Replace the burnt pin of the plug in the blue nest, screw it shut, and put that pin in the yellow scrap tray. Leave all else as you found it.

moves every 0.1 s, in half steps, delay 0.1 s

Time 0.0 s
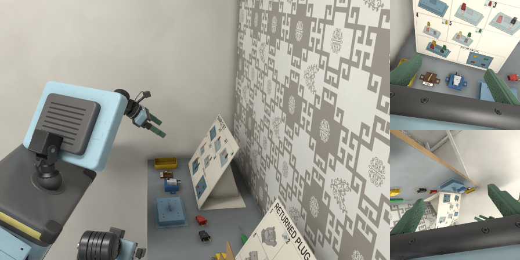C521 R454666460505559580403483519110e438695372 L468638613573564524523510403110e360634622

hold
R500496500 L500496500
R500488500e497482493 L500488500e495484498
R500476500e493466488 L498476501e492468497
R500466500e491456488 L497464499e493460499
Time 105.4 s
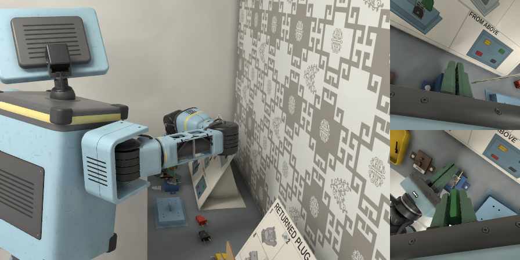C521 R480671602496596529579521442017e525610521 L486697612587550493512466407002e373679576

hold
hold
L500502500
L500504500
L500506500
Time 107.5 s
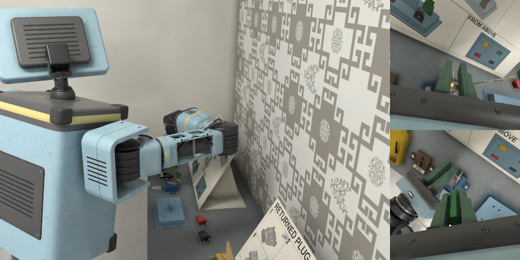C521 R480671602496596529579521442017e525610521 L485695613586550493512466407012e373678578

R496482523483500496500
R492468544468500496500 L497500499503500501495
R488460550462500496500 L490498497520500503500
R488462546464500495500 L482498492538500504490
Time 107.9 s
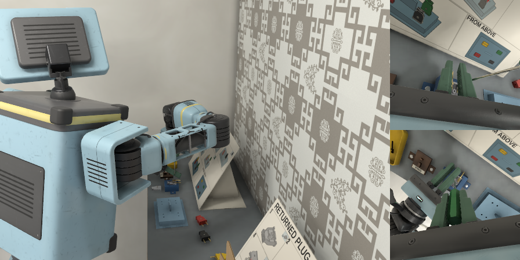C521 R479665609499600509579507440017e513605534 L485694613586551496512472405005e372679577

R491476527480500497500 L478496489543498504500
L481496490541498505500
R504500499 L491502493525500503500
L499508498
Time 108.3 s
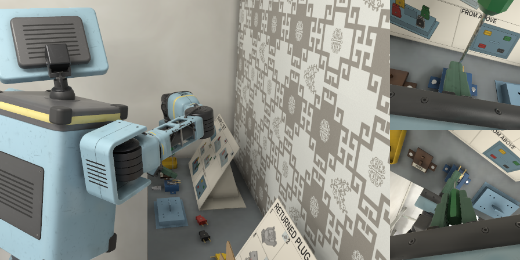C521 R477662612500600500580500440017e506604541 L481693611584553511513499401000e367681575

L500514500
L498512501
L500512500
L500512500
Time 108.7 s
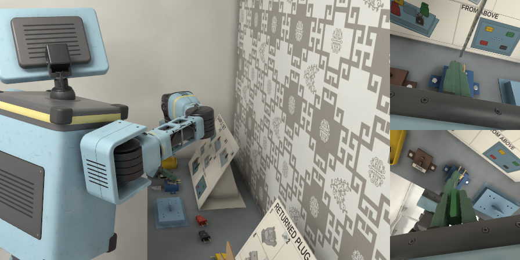C521 R478662612500600500580500439017e506604540 L481696611584553511513500401000e366682574

L499518498501500502500
L500518500
L498522501
L498524501
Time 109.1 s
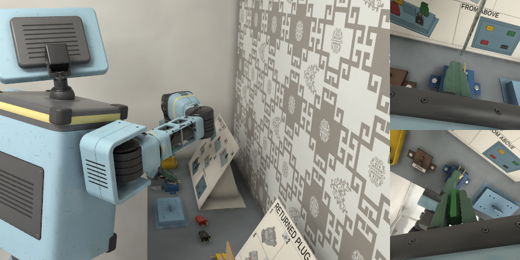C521 R478662612500600500580500439017e506604540 L481696611585551512513501401000e365682574

L498526501
hold
hold
L498522501
L498502501
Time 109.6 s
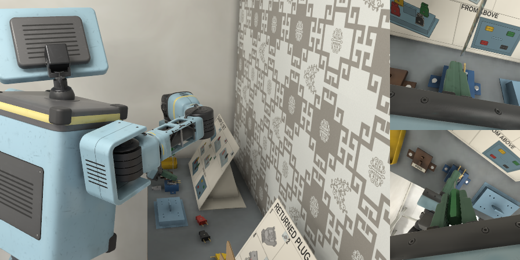C521 R478662612500600500580500439017e506604540 L481696611586550512513501401000e365682574

L495482498498500505514
L475476493499500498500
L452480489503500490530e453514480
L439494483501500487500
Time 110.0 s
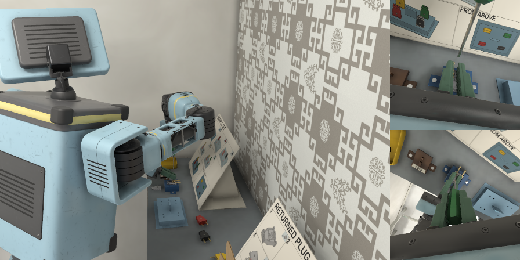C521 R478662613500600500580501439017e506604540 L479693611585551511513500401014e363683574

L438496484500500485515
L442498484501500487500
L452496487502500488500
L471498492501500493500
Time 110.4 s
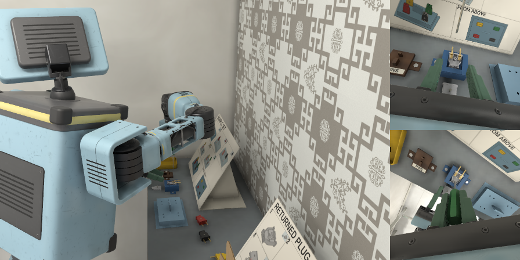C521 R478662612500600500580501439017e506604540 L465692607590542512513500401042e348686568

hold
hold
hold
L501532502
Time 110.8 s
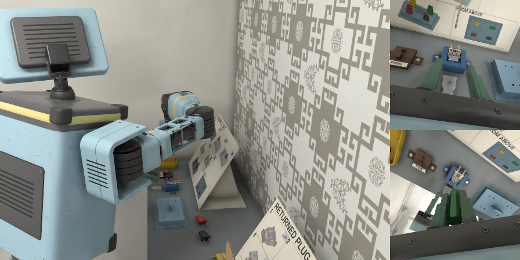C521 R478662612500600500580500439017e506604540 L462692606591539513513500401042e344686567

L501560502
L499558503
L499540503
L500522500
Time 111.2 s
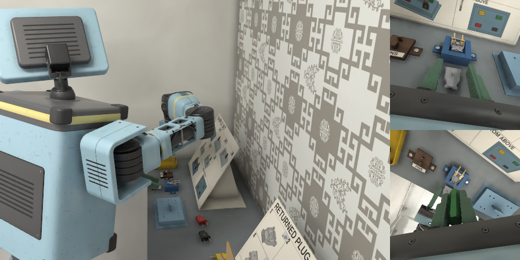C521 R478662612500600500580500439017e506604540 L462701606591539512513500401042e343686566

hold
hold
L500500500500500500460
L500500500500500500460
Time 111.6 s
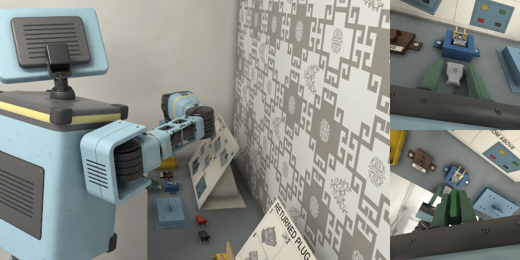C521 R478662612500600500580500439017e506604540 L462704606591539513513500401042e342686566

L500500500500500500465
hold
hold
hold
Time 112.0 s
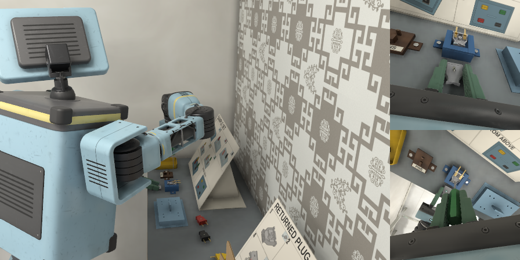C521 R478662612500600500580500439017e506604540 L462704606591539513513500401029e342686566

L500476500
L502450499
L509446501
L518456501
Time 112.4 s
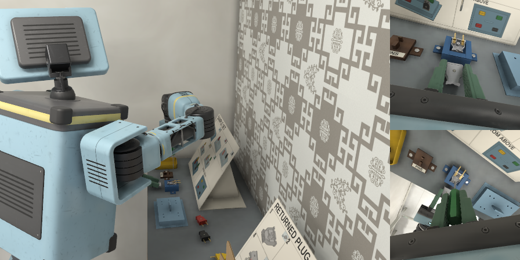C521 R478662612500600500580500439017e506604540 L462698606591539513513501401029e343686566

L536474505
L552490507500502500500
L557502507
L552502507
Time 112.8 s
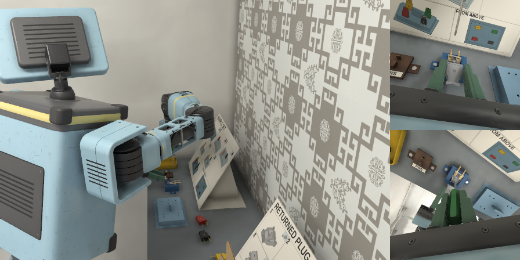C521 R478662612500600500580500439017e506604540 L471692608591539512513500401029e354685569

L538506504
L522510502
hold
L503502501
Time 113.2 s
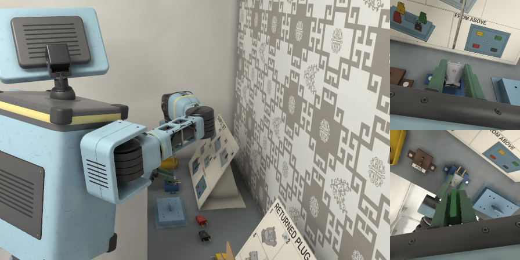C521 R478662612500600500580500439017e506604540 L478694608591539512512500401029e359685570

hold
L500500500
hold
L500502500500502500500
L500502500500504500500
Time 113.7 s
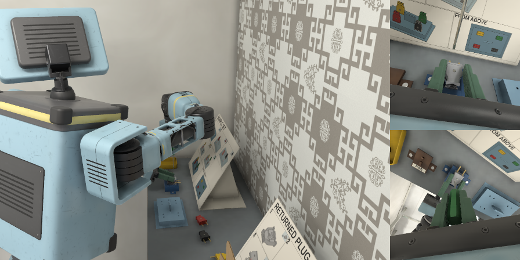C521 R478662612500600500580500439017e506604540 L478694609591539511512500401029e360685570

L500502500
L499504498
L501504497
L502502499
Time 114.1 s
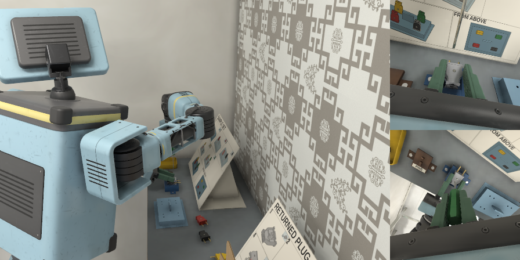C521 R478662612500600500580500439017e506604540 L479694608591539510511500401029e359684571

L501500502
L499500503
hold
L497500499
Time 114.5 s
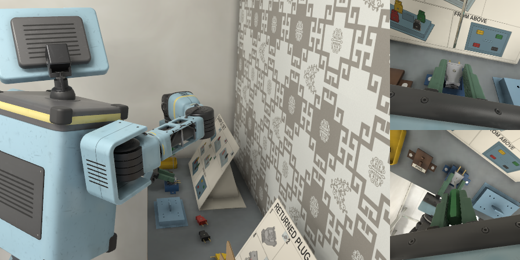C521 R478662612500600500580500439017e506604540 L479695609591539510511500401029e359684571

hold
L499500496
L501500497
L504502499
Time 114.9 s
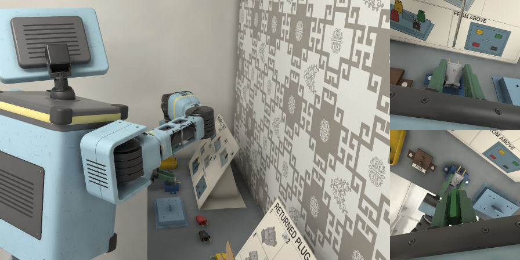C521 R478662612500600500580500439017e506604540 L478694608591539510511500401029e359684571

hold
L503500501
L501498504
L500500504
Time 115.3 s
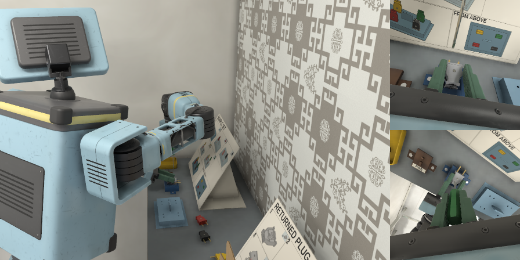C521 R478662612500600500580500439017e506604540 L479695608591539510511500401029e360684571

L494500502
hold
L497500497
L499502496
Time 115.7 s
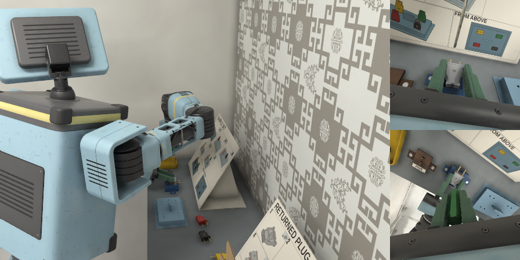C521 R478662612500600500580500439017e506604540 L478695609592539510511500401029e359684571

L501502497
L503502501
L503502501
hold
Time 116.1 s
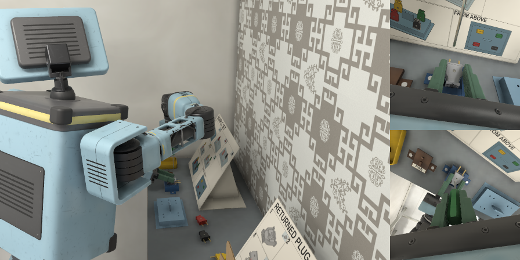C521 R478662612500600500580500439017e506604540 L478695608591539510511500401029e359684571

L500502500
hold
hold
hold
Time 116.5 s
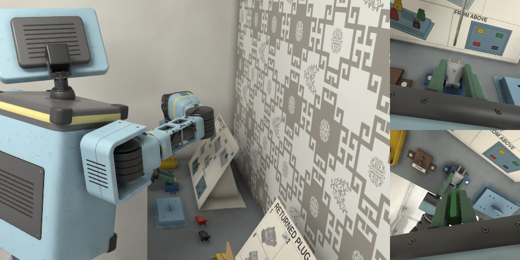C521 R478662612500600500580500439017e506604540 L478695608591539510511500401029e359684571

L500502500
L500504500
L500504500
L500502500500500500510
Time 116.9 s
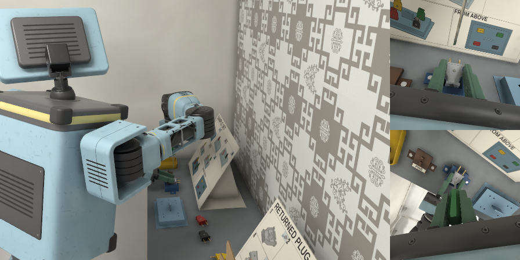C521 R478662612500600500580500439017e506604540 L478696608592539510511500401029e359684571

L500502500
hold
hold
L500498500
L500492500
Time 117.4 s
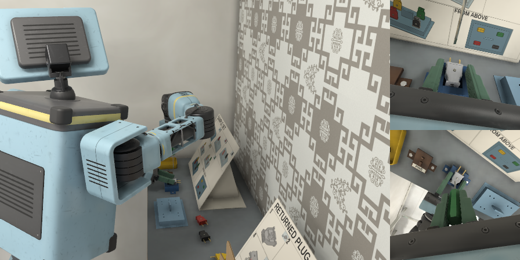C521 R478662612500600500580500439017e506604540 L478696608592539510511500401039e359684571

L500486500
L500486500
L500488500499500503474
L497494499497498514500
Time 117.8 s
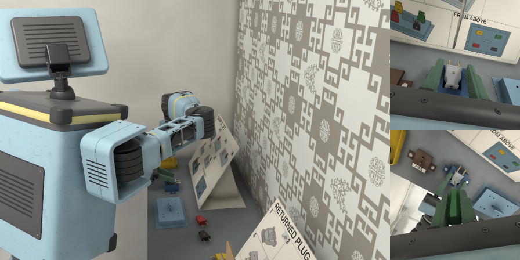C521 R478662612500600500580500439017e506604540 L478694608591539510511500401037e360684571

L494498500498498522500
L496500501499498518500
L499506503
L500512500
